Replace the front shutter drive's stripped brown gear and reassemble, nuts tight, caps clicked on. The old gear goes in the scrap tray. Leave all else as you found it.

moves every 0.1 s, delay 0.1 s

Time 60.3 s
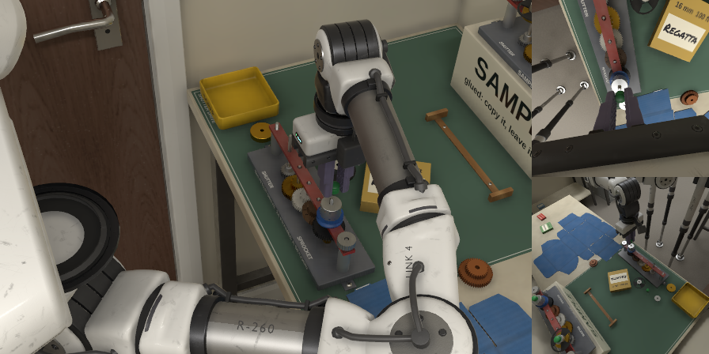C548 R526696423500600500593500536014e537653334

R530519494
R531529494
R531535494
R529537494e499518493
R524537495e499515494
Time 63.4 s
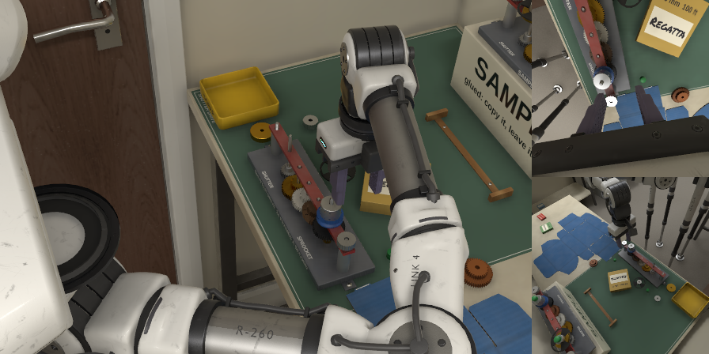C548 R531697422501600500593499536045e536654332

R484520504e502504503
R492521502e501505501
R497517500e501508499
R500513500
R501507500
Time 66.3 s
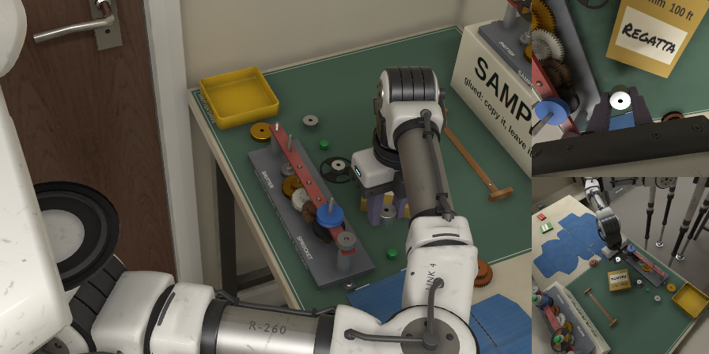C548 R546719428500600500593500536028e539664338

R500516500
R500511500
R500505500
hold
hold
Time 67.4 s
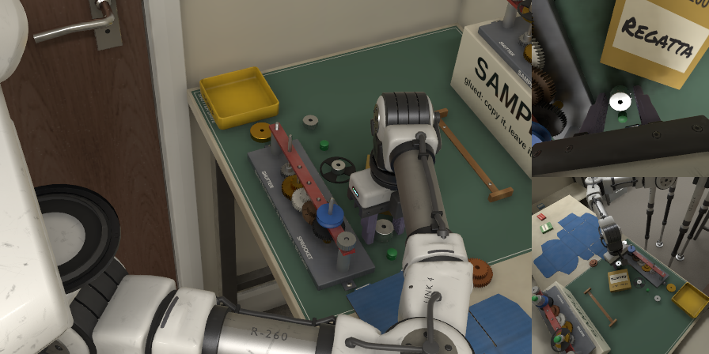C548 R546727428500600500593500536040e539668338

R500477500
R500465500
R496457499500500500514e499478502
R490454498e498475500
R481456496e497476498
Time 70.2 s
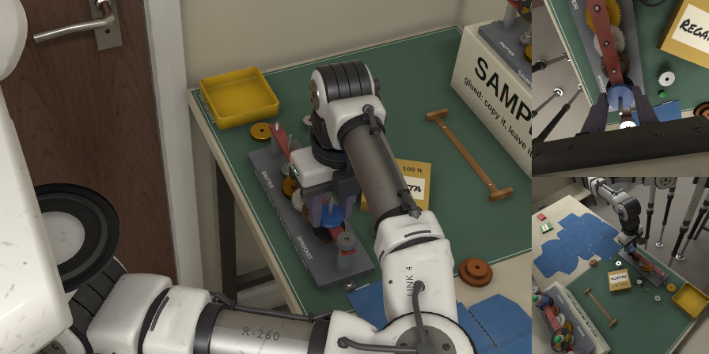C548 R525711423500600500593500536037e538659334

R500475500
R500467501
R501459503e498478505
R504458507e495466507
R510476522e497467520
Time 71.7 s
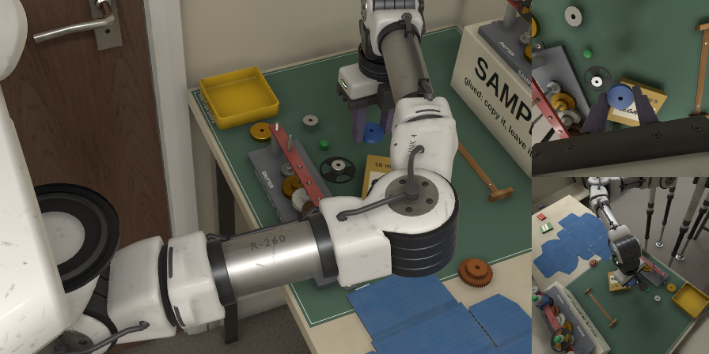C548 R544712466500600499593501536037e540654374

R509529519
R505527511
R502523504
R501518500
R500512500
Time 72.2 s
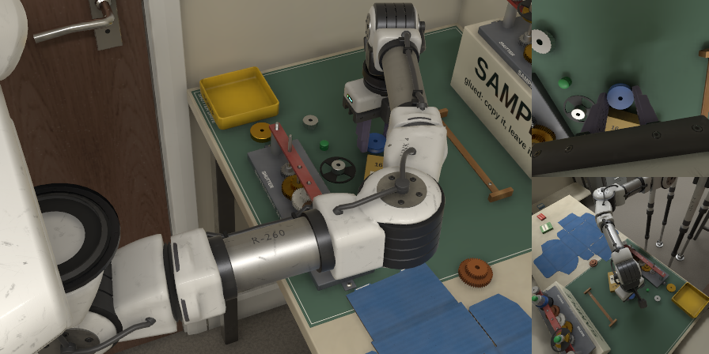C548 R548726473500600500593500536037e539663383

R500506500
hold
hold
R500501500500500500512
hold
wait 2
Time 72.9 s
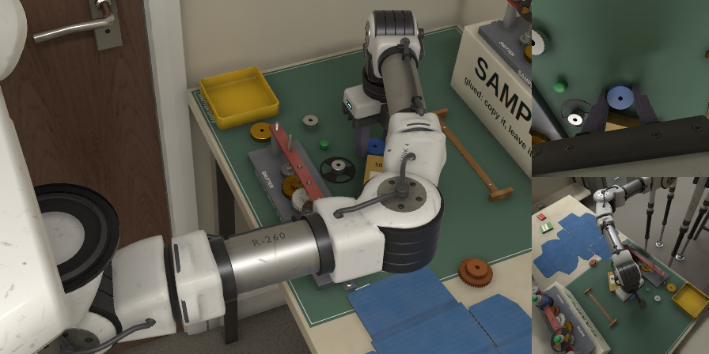C548 R548728473500600500593500536041e539665383

hold
hold
R500496500
R500487500
R498476494500504500493
R496466484500512500500
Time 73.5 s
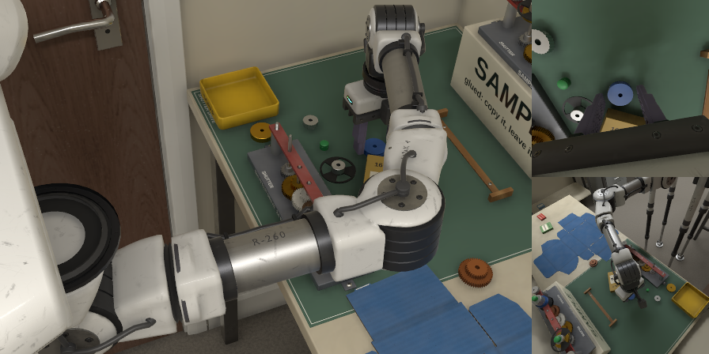C548 R548725473500600500593500536049e539664383

R493462473500518500500e504479473
R490465464500519500500e504478464
R487470457500519500500e503481458
R487474454500520501500e500481455
R487477452500520501500
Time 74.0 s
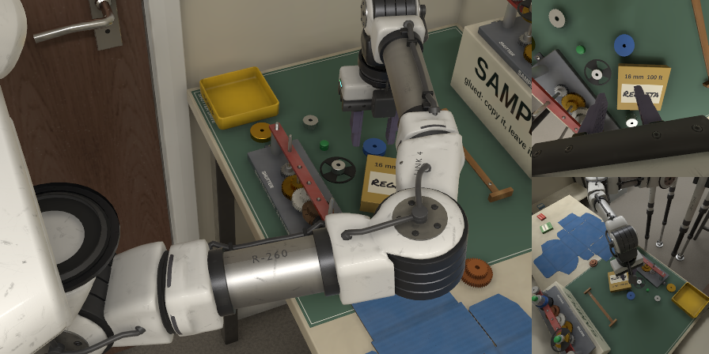C548 R543706455501600501600499503042e541654367

R486480450499519500500
R485484449499519500500
R485487448500519501500e489489448
R485492448500519501500
R486498450500520501500
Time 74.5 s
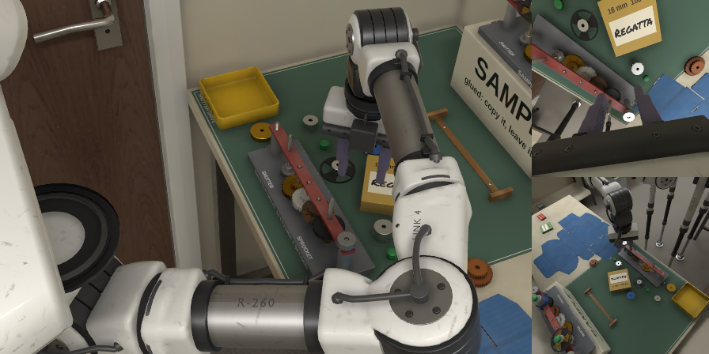C548 R535696428501600501595499467042e537647340

R488508459500520501500
R491519470499519501500
R495525482499514501500e493504482
R498526493500507500500
R499522499500502500500
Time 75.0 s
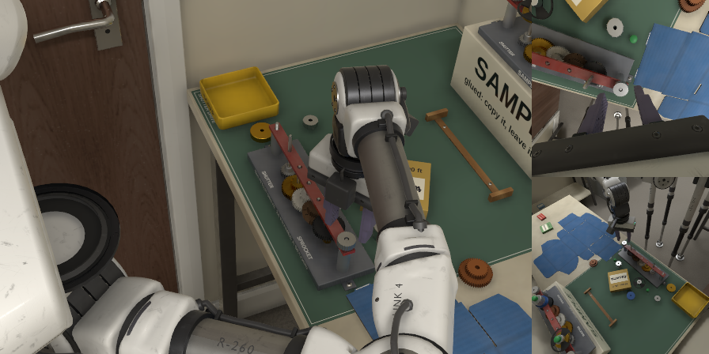C548 R530703411500600500580500441042e530647321

R500516500
R501509500
hold
hold
R500500500500500500473
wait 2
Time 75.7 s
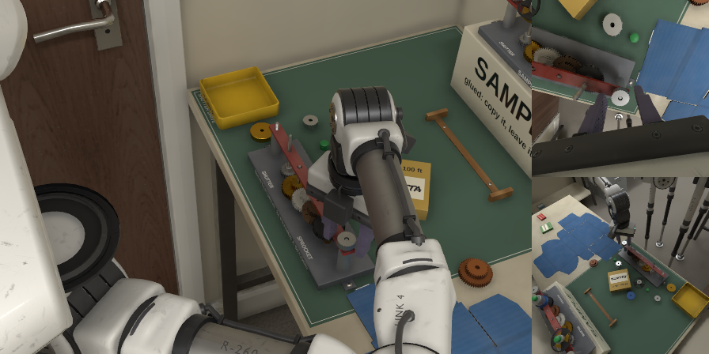C548 R530710411500600500579500439042e531651321

hold
hold
hold
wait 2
R500500500500477500500
R500500500500454500500e502510500
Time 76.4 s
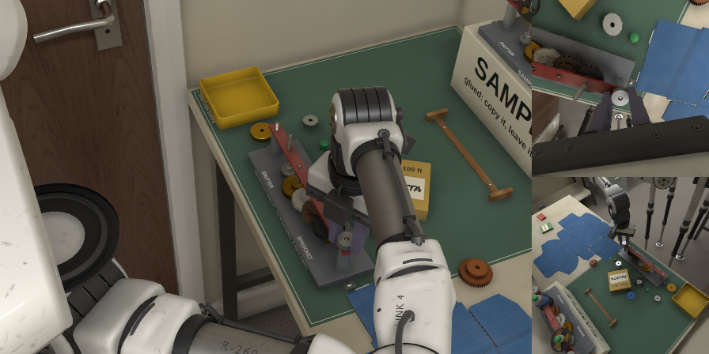C548 R530710411500600500579500439024e531651320

R500500500500446500500
R500500500499445501500
R500500500499445501500e503512503
R500500500500445500500
R500500500500445500500e501509500
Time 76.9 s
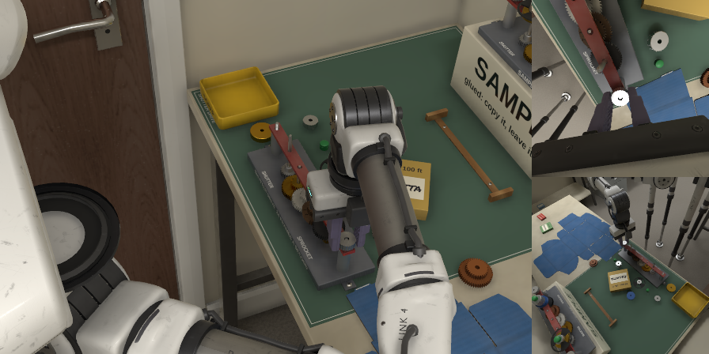C548 R530710411500600500596500529024e532657321

R500500500500445501500
R500500500499446501500
R499500500499446500500e502509503
R499500500499445500500
R499500500499445501500e501506501
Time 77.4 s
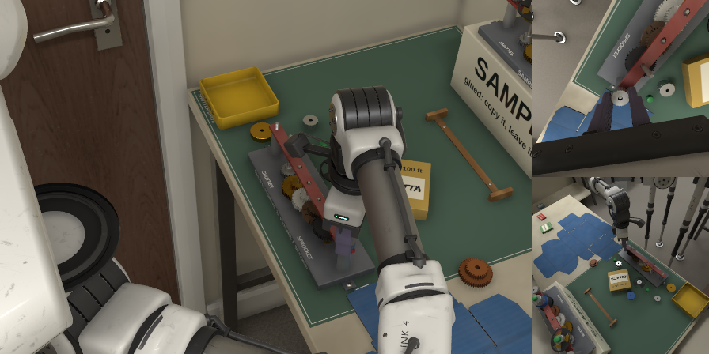C548 R530710411500600500525500597024e533663321

R499500500499445501500
R500500500499445501500e499491499
R500500500499445501500e499487498
R500500500499445500500
R500500500499445500500e501506501
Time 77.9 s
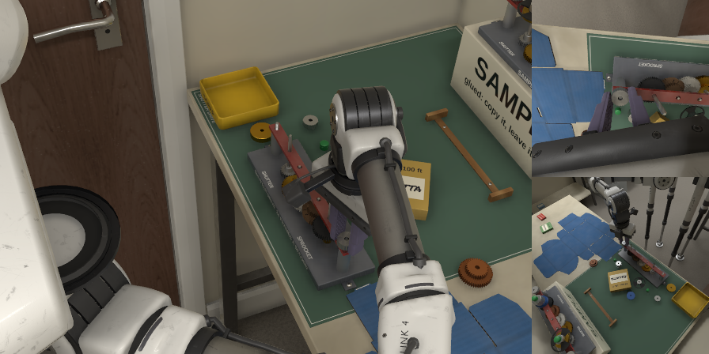C548 R530710411500600500429500571024e533663321

R500500500499449500510
R500500500499468500500
hold
R500500500500498500500
hold
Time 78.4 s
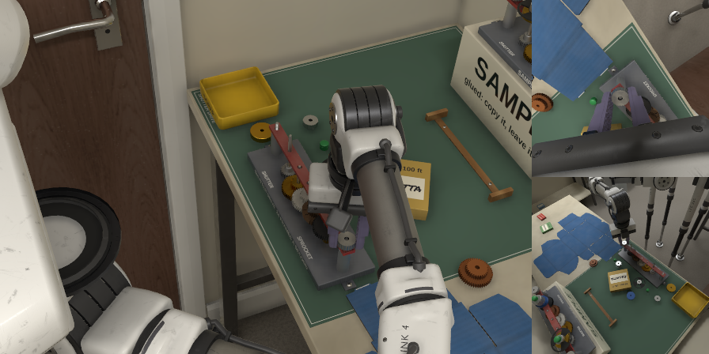C548 R530710411500600500400500509030e534666322

hold
hold
hold
R501500501500504500500
R501500501500524500500e500494499
R500500500500544500500
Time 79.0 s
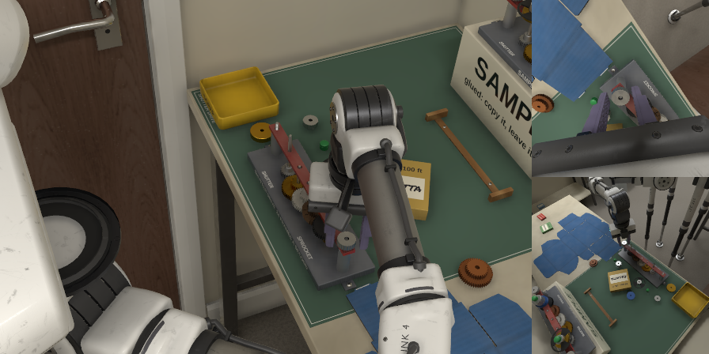C548 R530710411500600500401500510034e534666322

R500500500500553499500e499489497
R500501500500555499500
R500500500501556499500e498489498
R500500500501556500500
R500500500501556500500e498489499
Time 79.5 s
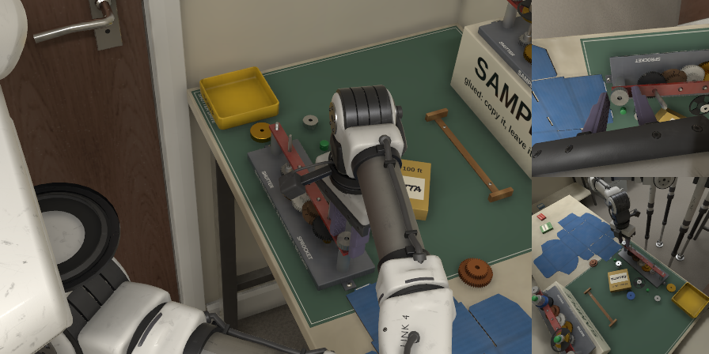C548 R530710411500600500460500591034e533661321

R500500500500556500500
R500500500500555500500e498488499
R500500500500555500500
R500499500500556499500e498488499
R500499500500556499500e497484498
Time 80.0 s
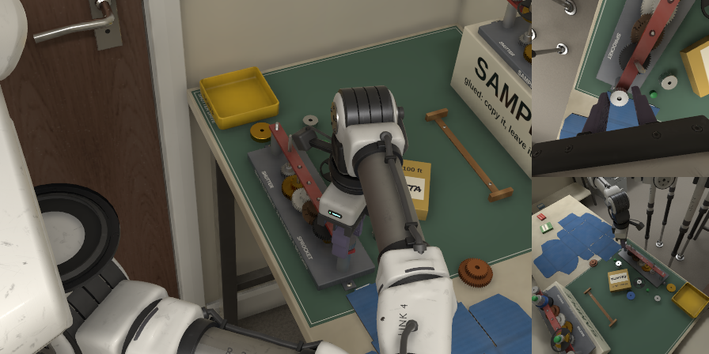C548 R530710411500600500559500581034e532655321

R500500500500555500500
R500501500501555500500e497488501
R500500500501556499500
R500499500500556499500e496484500
R499500500500555500500e496483501
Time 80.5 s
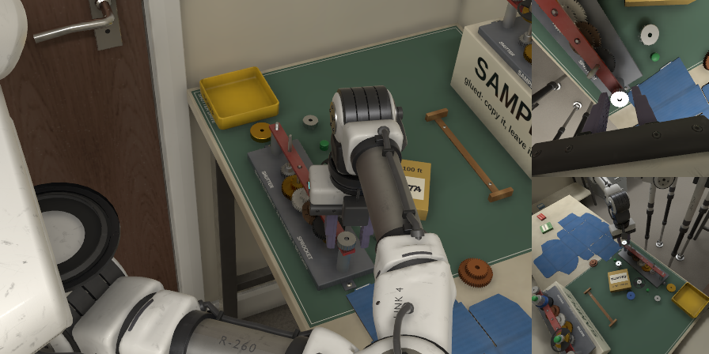C548 R530710411501600500599499489034e530648321

R500500500500555500500
R500500500501556500500e495484501
R500500500501556500500e498497499
R500500499500556499500
R500500500500555499500
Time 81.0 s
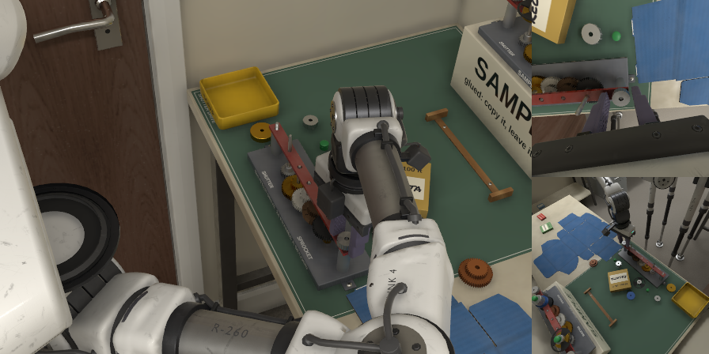C548 R530710411500600500540500409034e529641321

R500500500501555500500e501504500
R500500500501556500500
R501500500500556500500e500498500
R500500500500555499500e501503500
R499500500500555499500
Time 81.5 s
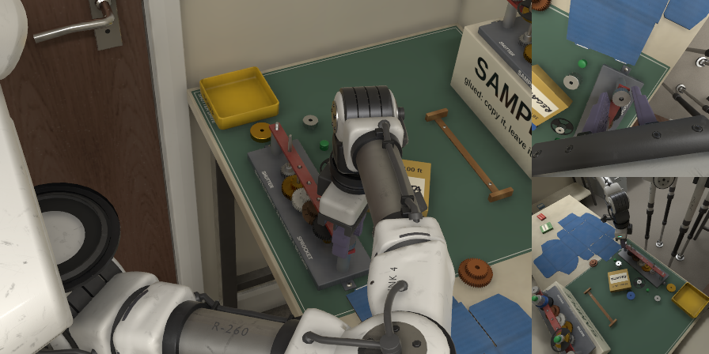C548 R530710411500600500441500419034e528640322

R500500500500552500500
R501500500500533500500
R500500500
hold
R500500500501500500481
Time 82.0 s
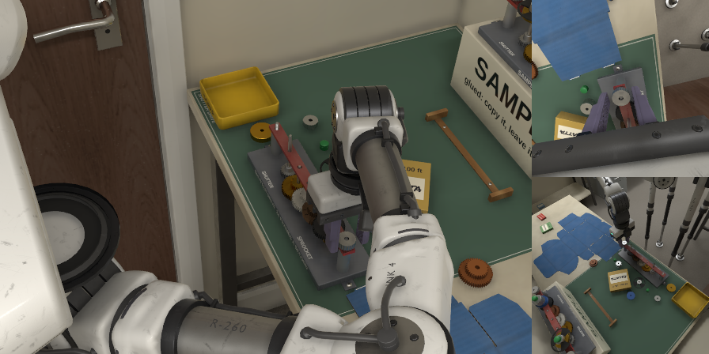C548 R530710411500600500406499467034e528639322

hold
hold
hold
hold
hold
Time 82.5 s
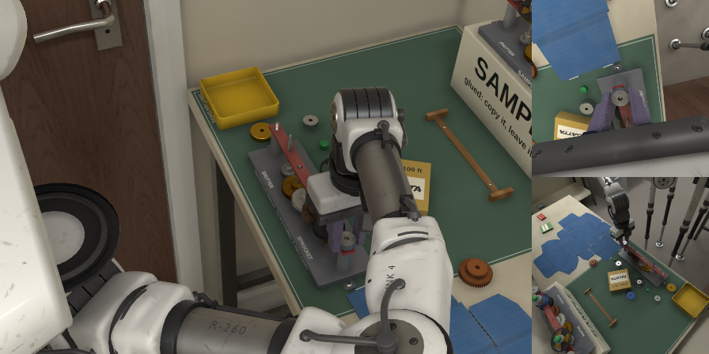C548 R530710411499600500406500467025e528639321

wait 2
R501500500500477499500
R501500500500454500500e504512499
R501500501500445500500
R501500501500444500500
R501500501499444500500e505516500
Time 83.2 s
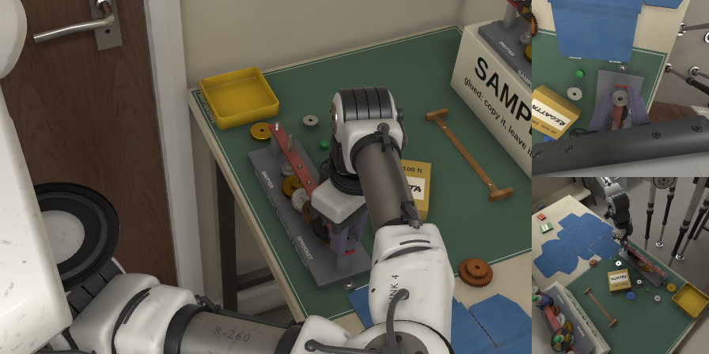C548 R530710411500600500436500423024e529644321

R501500501499444500500
R501500501500444500500e503513500
R501500501500444500500
R501500501499444500500
R501500501499444500500e503511502
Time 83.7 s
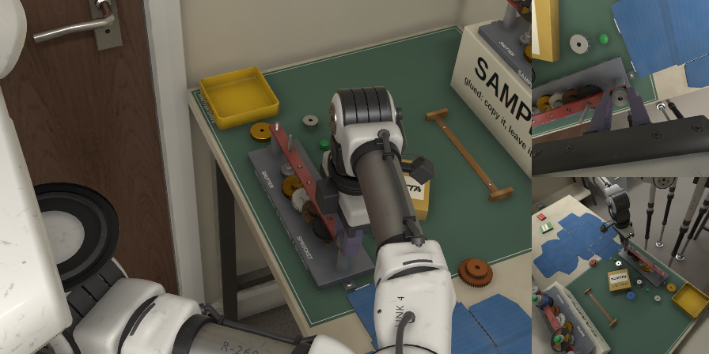C548 R530710411500600500535500406024e531652320

R501500501500444500500
R501500501500444500500
R501500501500444500500e502510502
R501500501499444500500
R501500501499444501500
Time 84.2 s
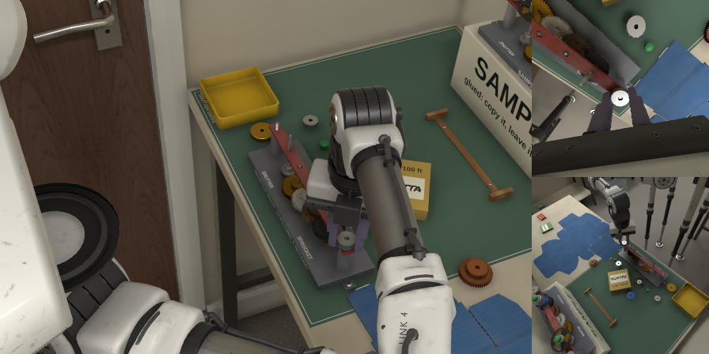C548 R530710411500600500596500473024e532659321

R501500501500444501500e501509502
R501500501500444501500
R501500501500444500500
R501500501500444500500e502509502
R501500501500444500500e500501501
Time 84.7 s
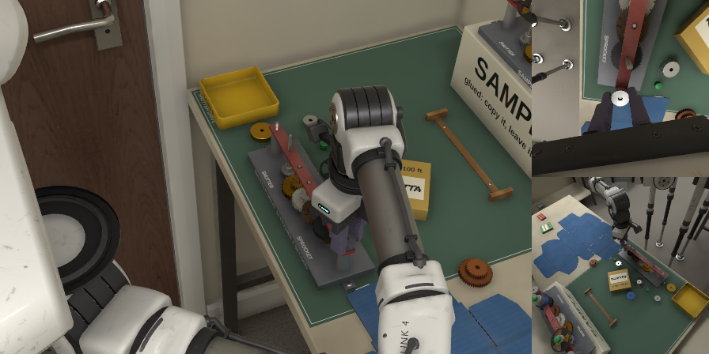C548 R530710411500600500564500577024e533665322

R501500501500444501500e499490500
R501500501499444501500e500493500
R501500501500445500500
R501500501500445500500e501507500
R501500501500444500500
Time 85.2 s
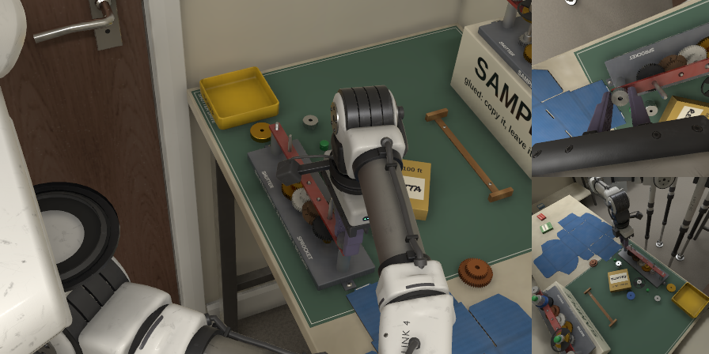C548 R530710411500600500465500594024e533664322

R501500501500444500500e501508502
R501500501500444500500
R501500501500448500510e501506502
R501501501500468500500
R501501501500488500500
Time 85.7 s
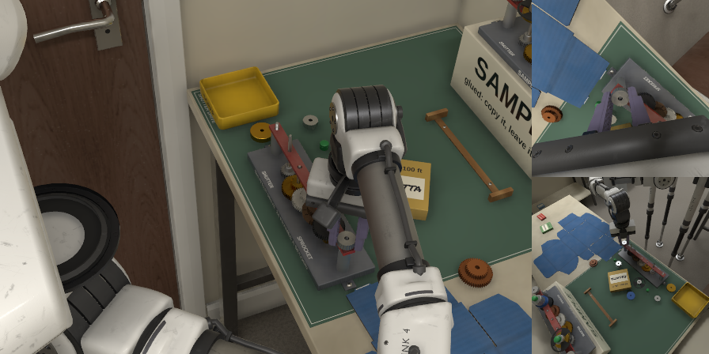C548 R530710411500600500402500519024e534668322

hold
hold
hold
R499500500500504500500
R499500500500524500500
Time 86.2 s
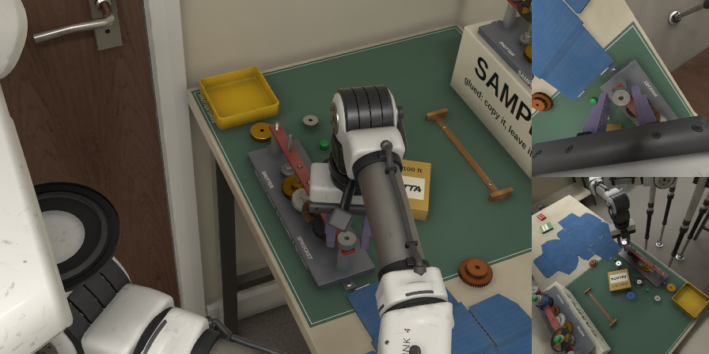C548 R530710411500600500400500508034e534669323

R500500500500544500500e500494498
R500500500500554499500
R500500500500556499500e499489498
R500500500501555500500
R501499500501555500500e498490497
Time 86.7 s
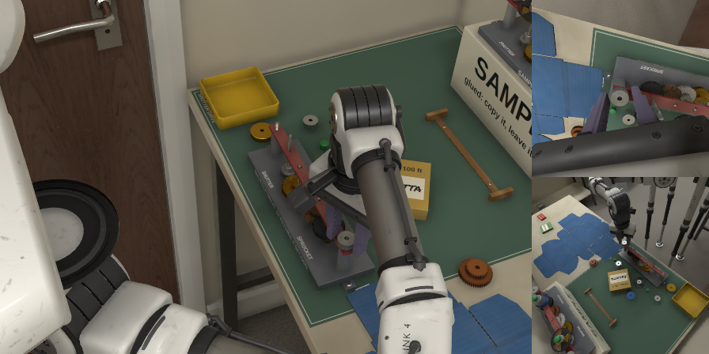C548 R530710411500600500434500575034e534665322

R500499500500556499500
R500500500500556499500
R500500500500555500500e499491498
R500500499501555500500
R500500500501556499500e498489499
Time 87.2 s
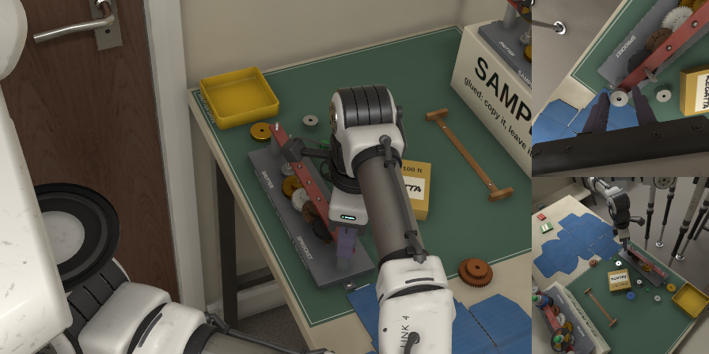C548 R530710411500600500531500595034e533661321

R500500500500556500500e498487500
R500500500500556500500
R500500500500556500500e498488499
R500500500501555500500
R500500500500555499500e497485499
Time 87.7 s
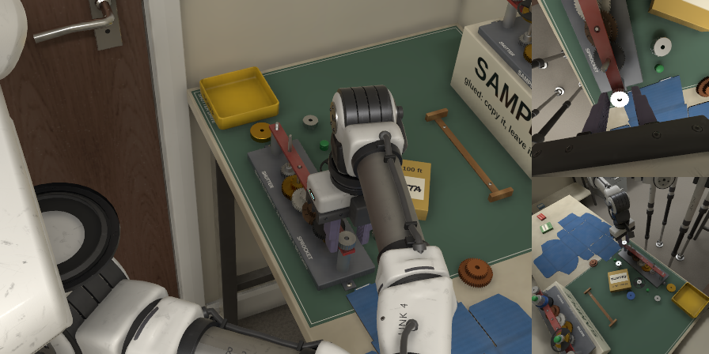C548 R530710411500600500598500520034e532654321

R500500500500556500500
R500500500500556500500e497486500
R500500500501555499500e496484500
R500500500500555499500
R500500500500556500500e496485501
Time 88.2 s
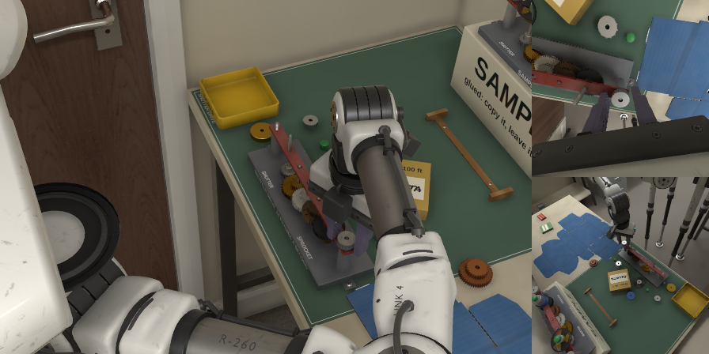C548 R530710411500600500567500426034e530647321

R500500500501556500500e494482501
R500499500501555499500
R500500500500555499500e500500498
R500500500501556500500
R500500500501556500500
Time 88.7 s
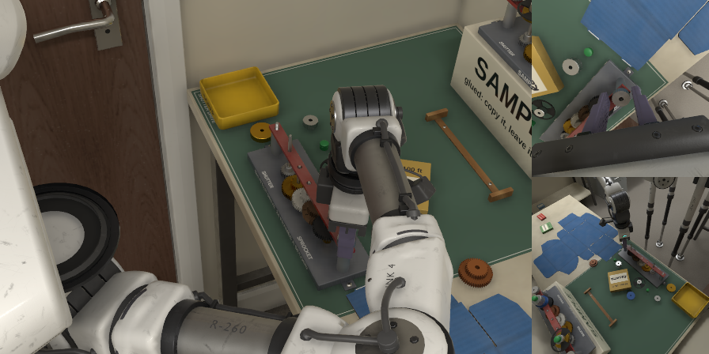C548 R530710411500600500469500405034e528640322

R500500499500555500500e498494501
R500500500500552500500e501502500
R500500500500533499500
hold
R500500500500501500500
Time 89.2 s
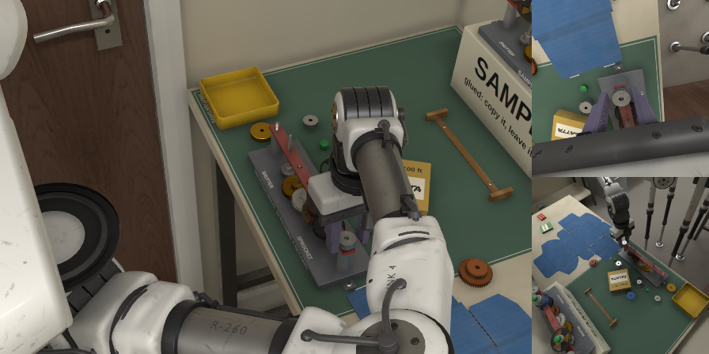C548 R530710411500600500407500463034e528639322

R500500500500500500481
hold
hold
hold
hold
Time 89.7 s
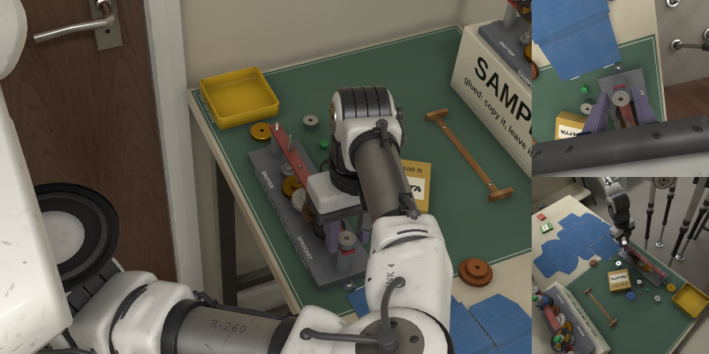C548 R530710411500600500406500467034e528639322

hold
hold
hold
R501500501500477500500
R501500501500453501500
R501500501500445501500e505517498
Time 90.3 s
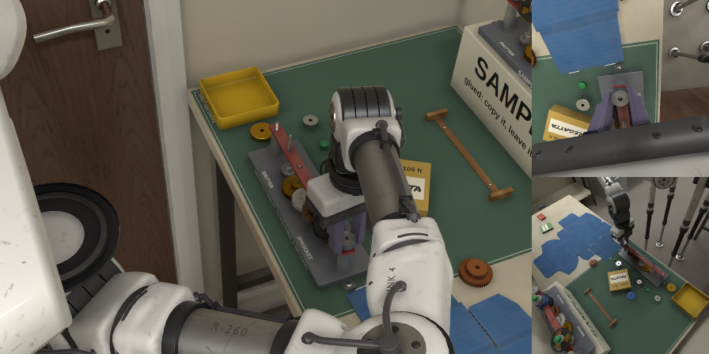C548 R530710411500600500416500446024e528640321

R501500501500444501500
R501500501500444500500
R501500501500444500500e503513500
R501500501500443500500
R501500501499443500500
